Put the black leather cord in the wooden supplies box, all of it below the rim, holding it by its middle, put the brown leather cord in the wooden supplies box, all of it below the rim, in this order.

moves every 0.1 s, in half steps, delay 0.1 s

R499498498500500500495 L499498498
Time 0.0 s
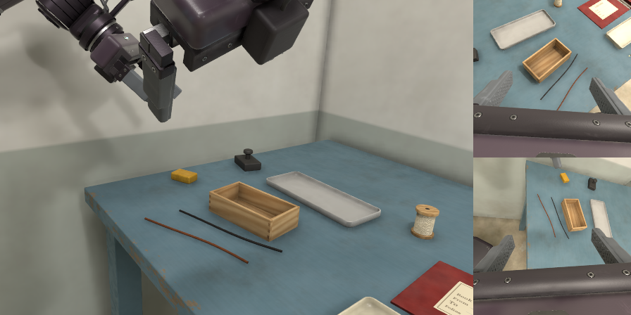C519 R497509341482565573574460554110e540485226 L476529413575567498498500400110e366521393

R500506504
R500518517497498503484
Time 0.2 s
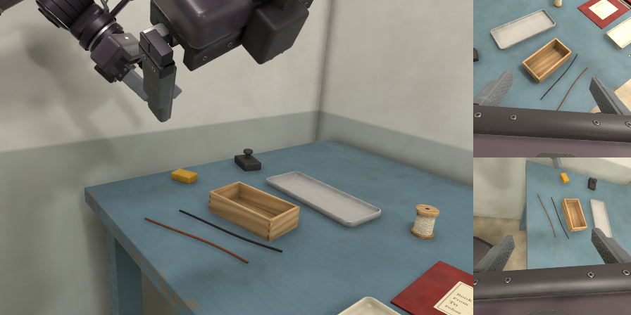C519 R497509341482565573574460554110e540485226 L476529413575567498498500400110e366521393

R499534537494496507500
R501548553492496507481
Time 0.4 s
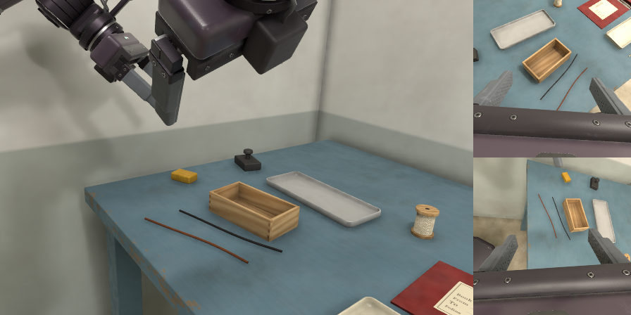C519 R497512344480566572574462555094e541486229 L476529413575567498498500400110e366521393

R501560564492496507500
R501564568493494509488
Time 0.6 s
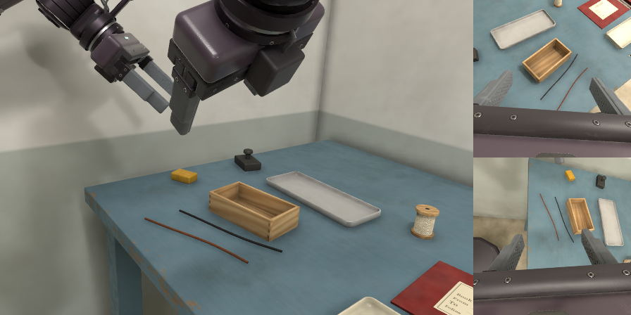C519 R498518351477568569574466558082e542489236 L476529413575567498498500400110e366521393

R499564569491494510500
R501564568491494510488
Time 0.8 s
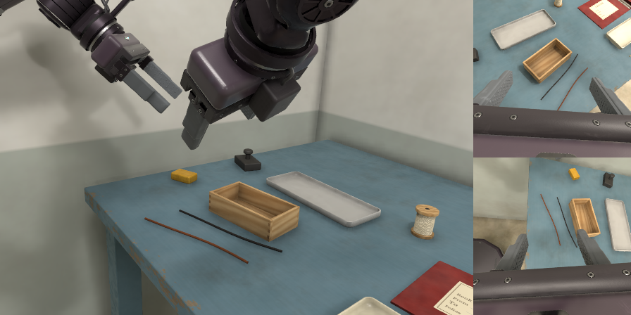C519 R498526360472569566574472561070e543493244 L476529414575567498498500400110e366521393

R501564568491494510500
R501564568490496508488
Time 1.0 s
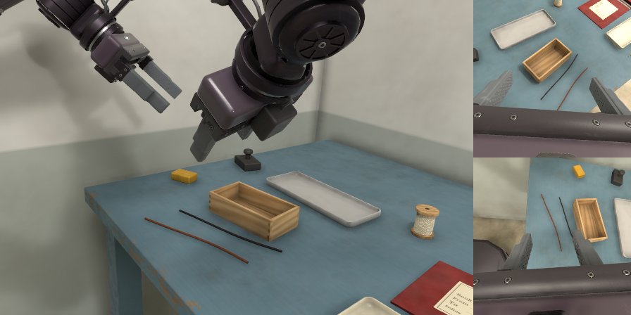C519 R498534368468571563574477564058e543496252 L476529413575567498498500400110e366521393

R502564570490496508500
R504564569491494510488
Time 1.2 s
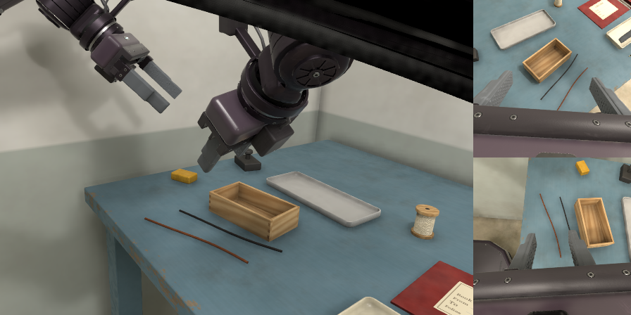C519 R498541376464572559573482566045e542499261 L476529413575567498498500400110e366521393

R504564569491494510500 L499498496
R503564568491496510489
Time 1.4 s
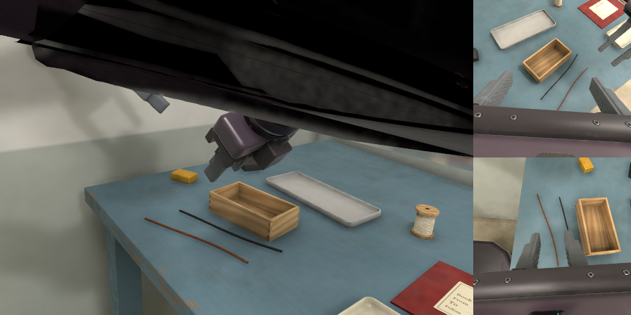C519 R498549384460573555572488569033e539501270 L476529414575567498498500400110e366521393

R502560566491496510500
R501556564493496509496
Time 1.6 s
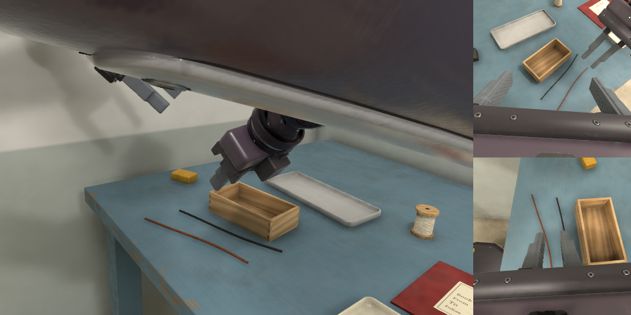C519 R499556392456573552571493570022e536502279 L476529413575567498498500400110e366521393

R503544551494496507500
R502530533497498503500
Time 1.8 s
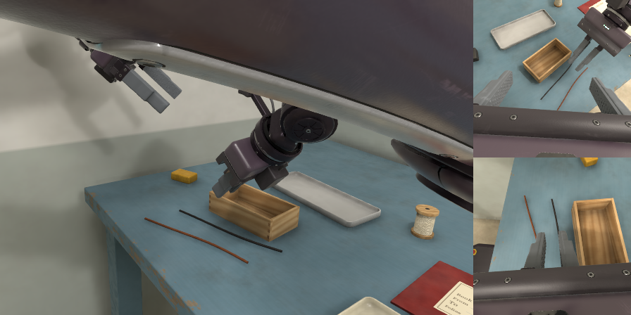C519 R499563399452573548570498572018e531502288 L476529414575567498498500400110e366521393

R502514516499500503500
hold
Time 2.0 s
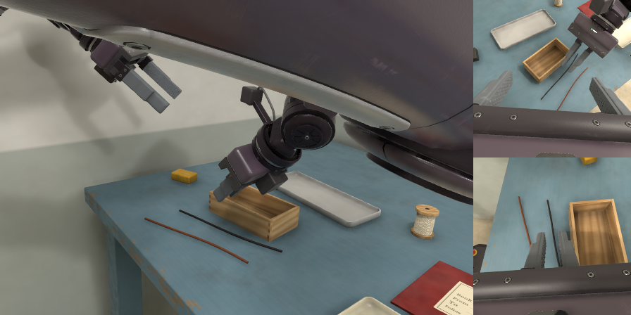C519 R499565402451573547569500572018e528501295 L476529414575567498498500400110e366521393

R499498498
hold
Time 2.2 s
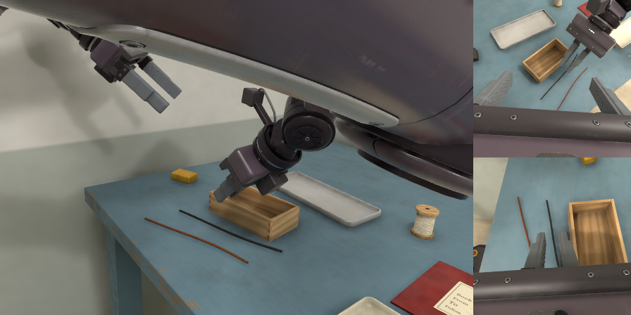C519 R499566403450573547569500572018e527501296 L476529413575567498498500400110e366521393

hold
R500506496
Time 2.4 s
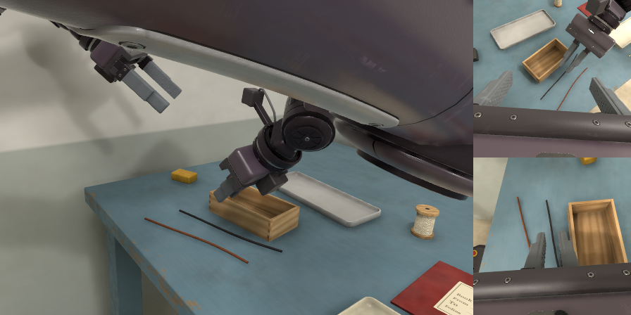C519 R499566403450573547569500572018e527501296 L476529413575567498498500400110e366521393

R500518496
R500534496
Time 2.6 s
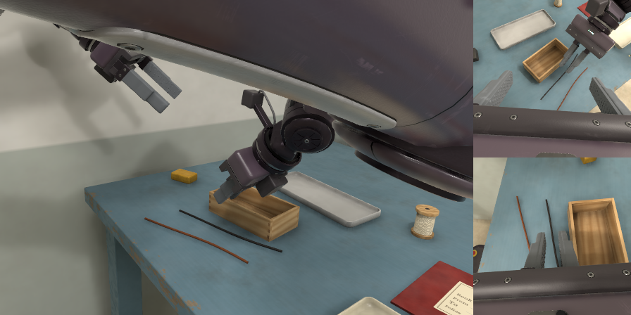C519 R499567403451573547569500572018e526502296 L476529413575567498498500400110e366521393

R500546496
R500548496
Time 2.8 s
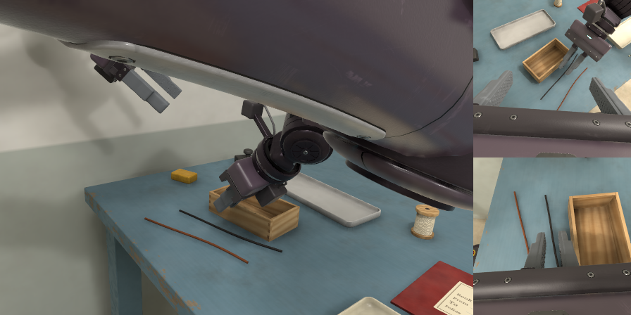C519 R499572403450573547569500572018e526503296 L476529413575567498498500400110e366521393

R499540496
R499530496
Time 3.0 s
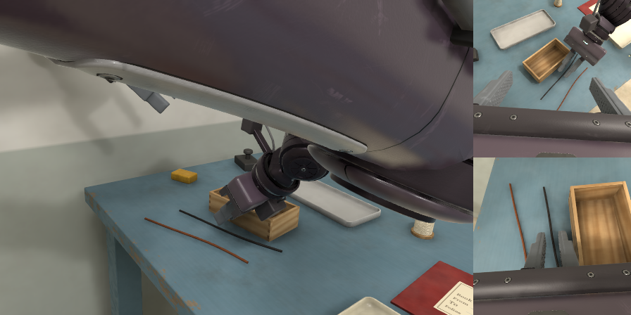C519 R499577403450573547569500572018e524505297 L476529413575567498498500400110e366521393

R500522496
R500512496
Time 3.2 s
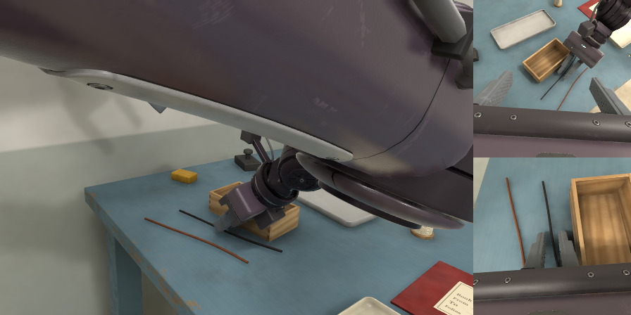C519 R499580403450573547569500572018e523506298 L476529413575567498498500400110e366521393

R499504498500500500482
hold
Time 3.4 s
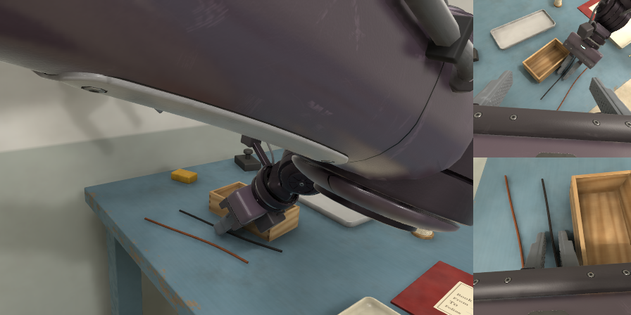C519 R499581402450573548569500572018e522507298 L476529413575567498498500400110e366521393

R499504496499500498500
hold
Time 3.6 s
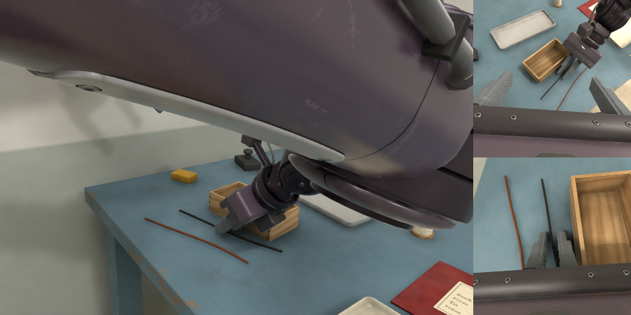C519 R500581403451573548569500572007e522507298 L476529413575567498498500400110e366521393

hold
hold
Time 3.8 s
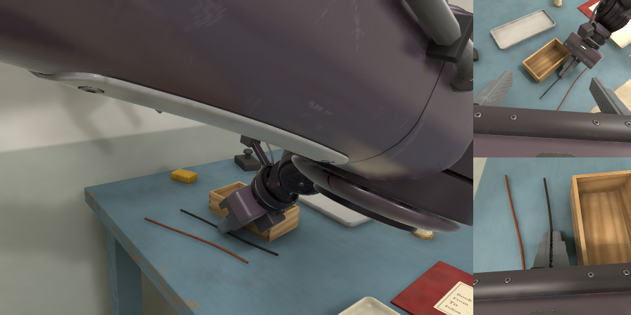C519 R499581402451573547569500572002e522507298 L476529413575567498498500400110e366521393

R499484498
R499464498
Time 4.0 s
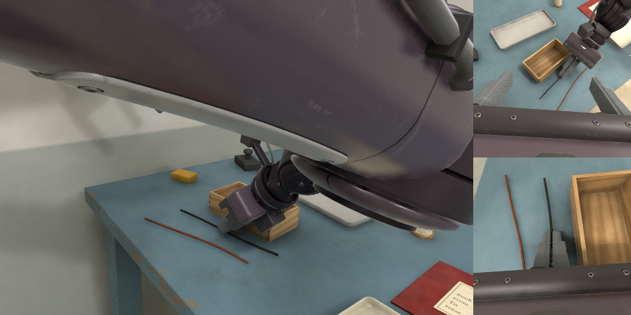C519 R499581402451573547569500572002e522507298 L476529413575567498498500400110e366521393

R499436498
R500420496
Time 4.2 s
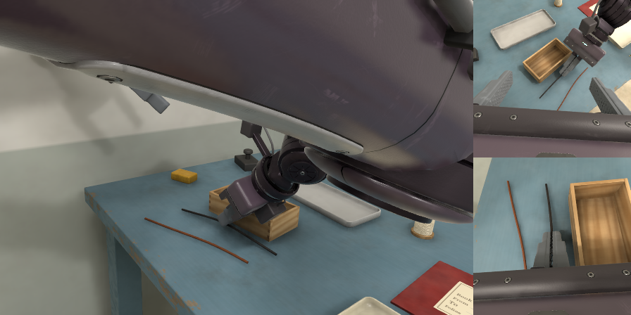C519 R499576403451573547569500572002e524505297 L476529414575567498498499400110e366521393

R514418497505496496500
R532430498509492490500
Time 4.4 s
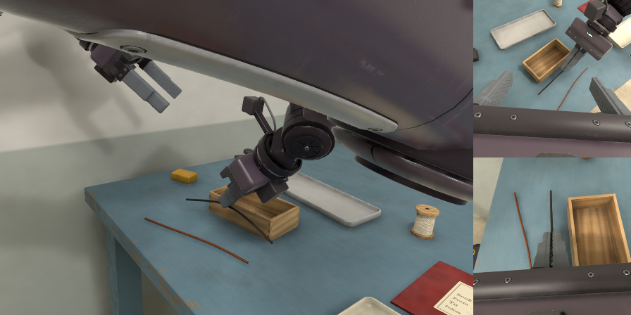C519 R500566403451573548569499572002e526502296 L476529413575567498498500400110e366521393

R553456503512486482500
R569482505517484476500
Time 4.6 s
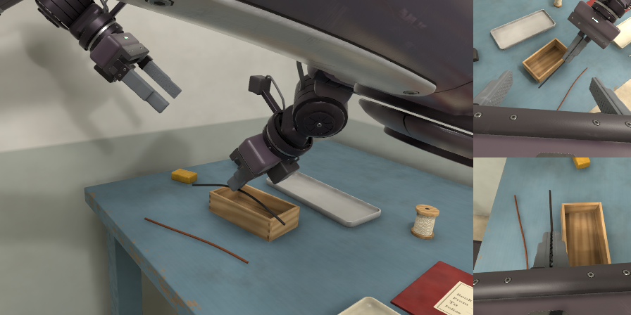C519 R504560403453574549566492575002e529498295 L476529413575567498498500400110e366521393

R573494506518484476500
R572496504518484476500
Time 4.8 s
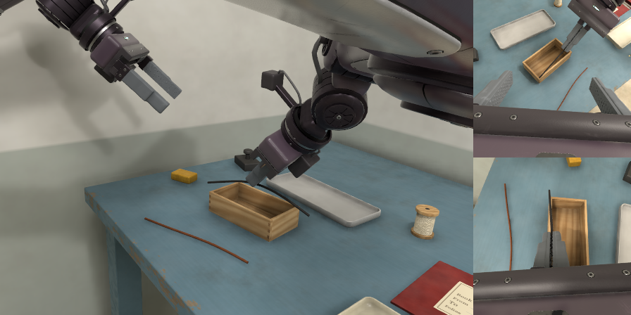C519 R513559404457575551560481578002e530494295 L476529413575567498498500400110e366521393

R559496503515486479500
R543498500509490486500
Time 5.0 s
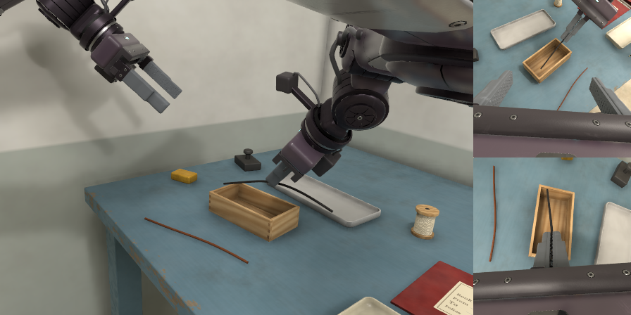C519 R521559405461575553553471580002e530492295 L476529413575567498498500400110e366521393

R521498498506496493500
hold
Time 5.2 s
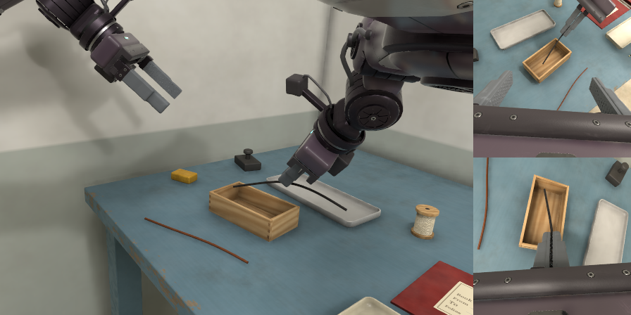C519 R525558405462575554548466581002e530490295 L476529413575567498498500400110e366521393

hold
R499498496
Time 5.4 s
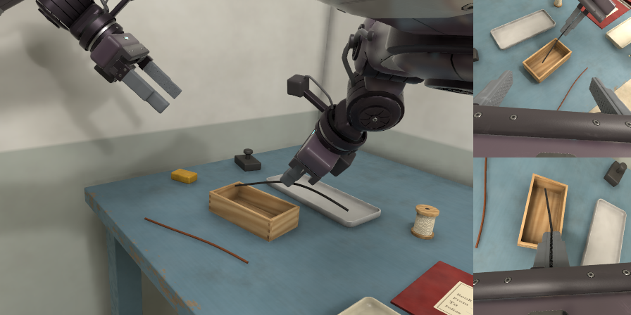C519 R525559405462575555549466580002e531491295 L476529413575567498498500400110e366521393

hold
hold
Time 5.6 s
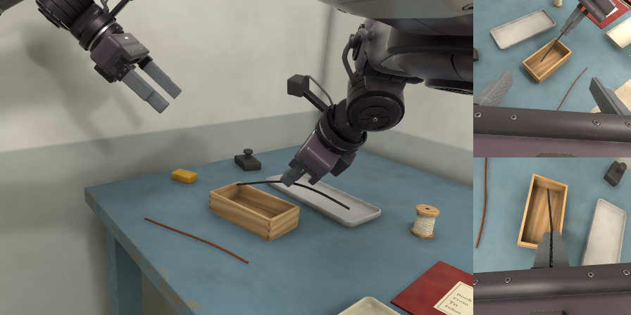C519 R525559405462575555549466580002e531491295 L476529413575567498498500400110e366521393

hold
R498496494
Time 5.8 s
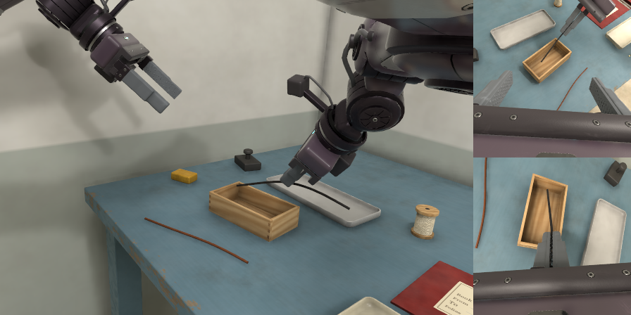C519 R525559405462575555549466580002e531491295 L476529413575567498498500400110e366521393

hold
hold
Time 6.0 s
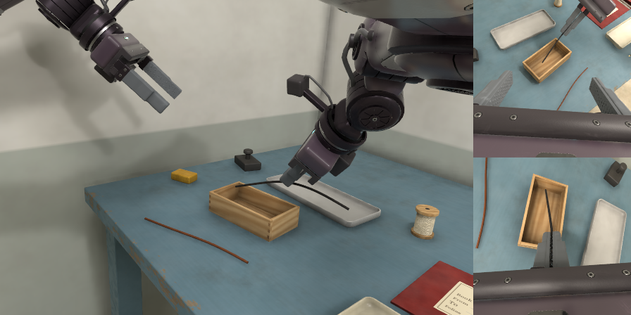C519 R525558405462575555549466580002e531491295 L476529413575567498498500400110e366521393

hold
hold
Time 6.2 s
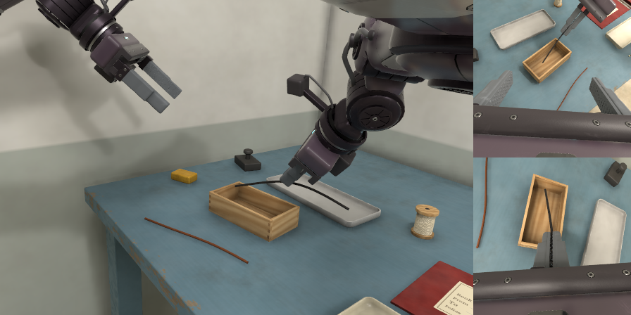C519 R525558405462575555549466580002e531491294 L476529413575567498498500400110e366521393

hold
hold
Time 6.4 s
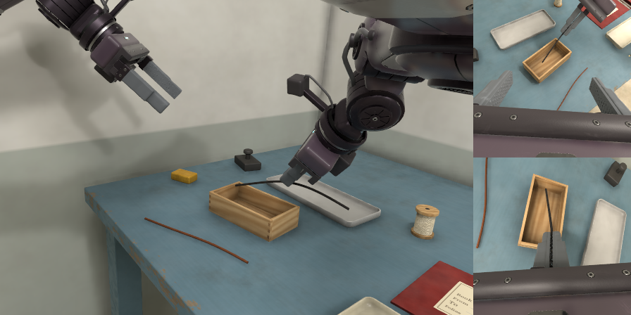C519 R525558405462575555549466580002e531491295 L476529413575567498498500400110e366521393

hold
hold
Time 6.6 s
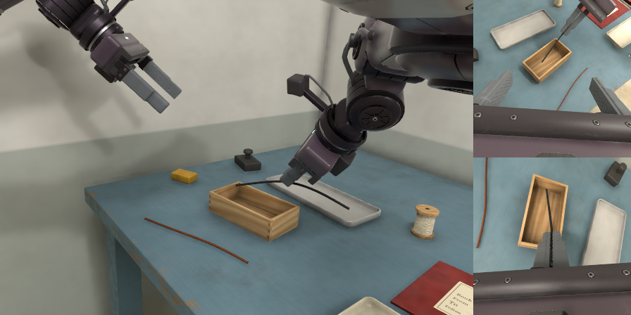C519 R525558405462575555549466580002e531491295 L476529413575567498498500400110e366521393

R497500497
R489514500499500498500
R479528506498500494500
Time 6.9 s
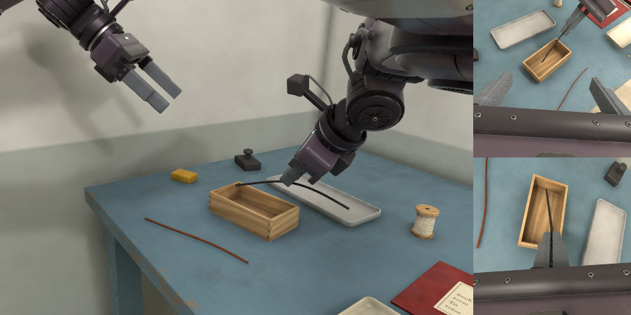C519 R525558405462575555549466580002e531491295 L476529413575567498498500400110e366521393

R471538514498502494500
R469542521498506494500
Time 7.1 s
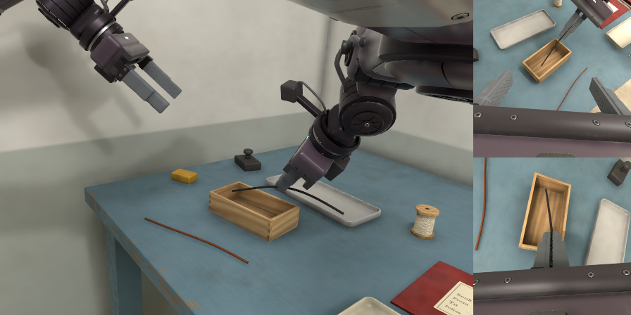C519 R522562406464576554548466581002e529492296 L476529413575567498498500400110e366521393

R472530528499516498500
R477516535501526502500
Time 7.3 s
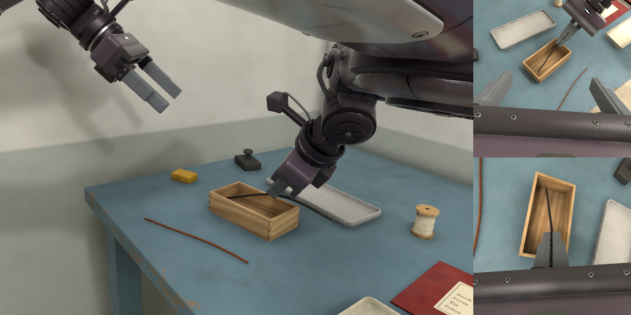C519 R519567409466577554549466580002e527494299 L476529413575567498498500400110e366521393

R478508537503530503500
R478502537505530502500
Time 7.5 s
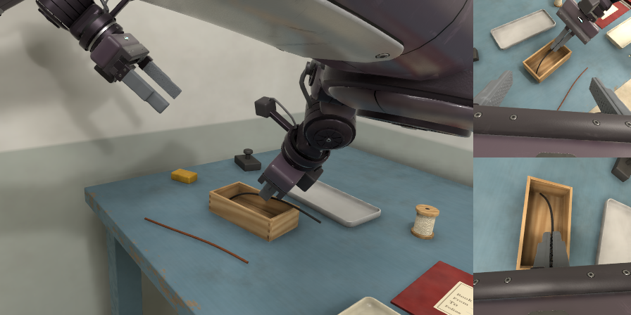C519 R517569413471577557557466575002e525496301 L476529414575567498498500400110e366521393

R478500532505530502500
R477498528506530504500
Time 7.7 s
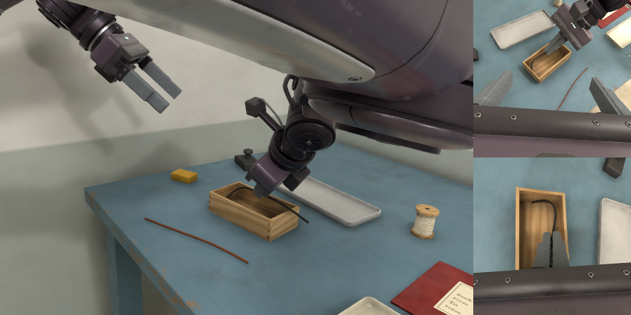C519 R514570417477576561565466567002e523499301 L476529413575567498498500400110e366521393

R478498526506530504500
R478496526505530502500
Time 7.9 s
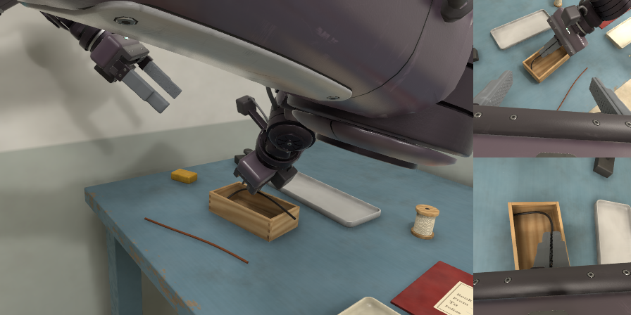C519 R512570421483574565573466559002e521501302 L476529413575567498498500400110e366521393

R480496521503526503500
R484496515503520503500
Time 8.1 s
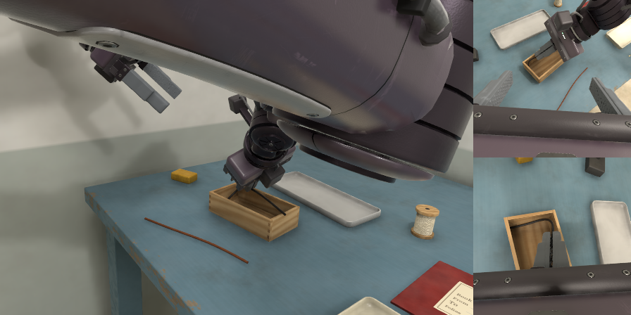C519 R509570424490573568580466549002e519503303 L476529413575567498498500400110e366521393

R491498506
R497498499502502499500
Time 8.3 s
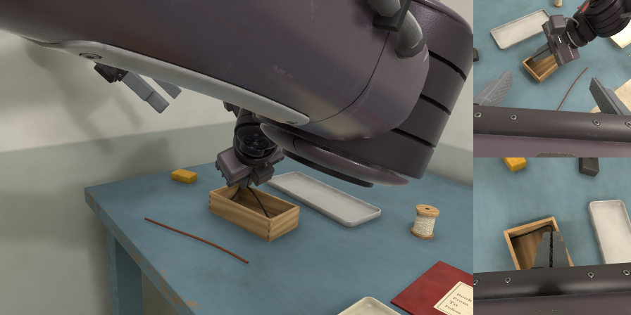C519 R508569426495572569584466542002e518504304 L476529413575567498498500400110e366521393

hold
hold
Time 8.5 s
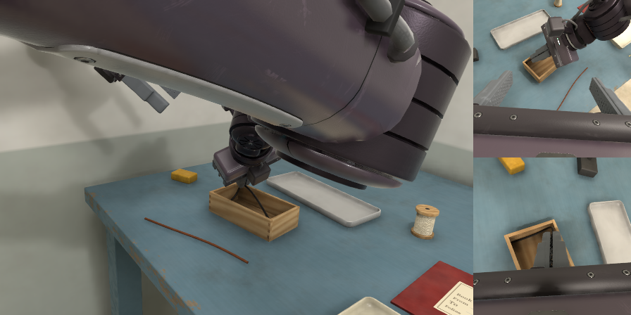C519 R507569427495572569585466541002e518504304 L476529413575567498498500400110e366521393

hold
hold
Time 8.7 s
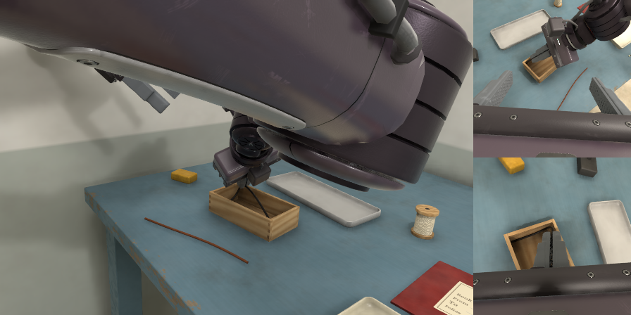C519 R507570427495572569585466541002e518504304 L476529413575567498498500400110e366521393

R498506494503508501500
R497516488505514502500
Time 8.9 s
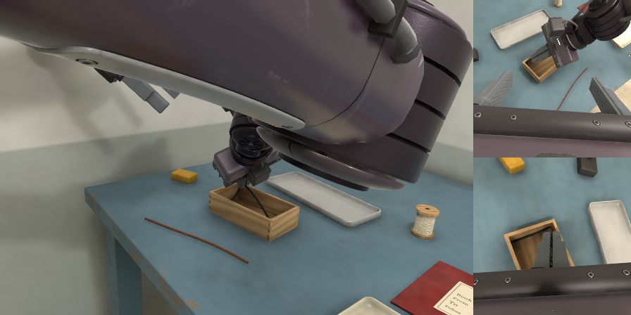C519 R507570427496572570585466540002e518504304 L476529413575567498498500400110e366521393

R498522484505516502500
R500522483505512502500
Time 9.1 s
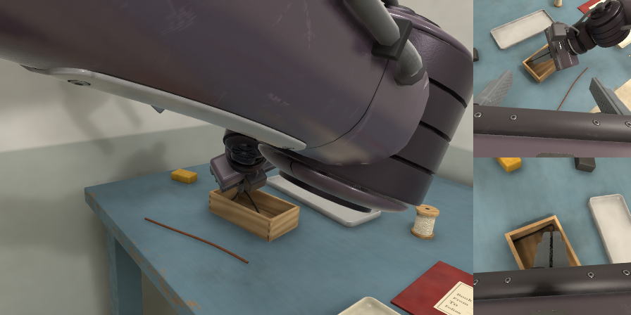C519 R507572425500570571588466534002e518507302 L476529413575567498498500400110e366521393

R508520482504500500500
R514516480502488499500
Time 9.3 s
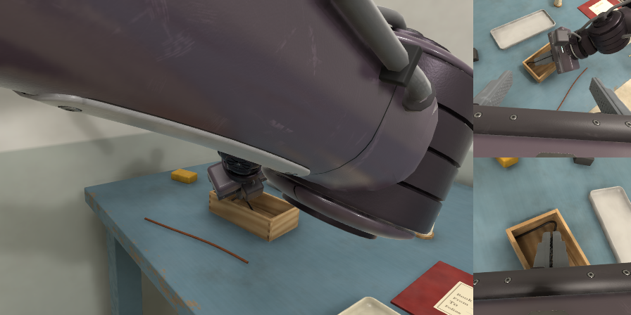C519 R507575424502569572589466531002e519509300 L476529413575567498498500400110e366521393

R515512479500482500500
R512508482500484500500
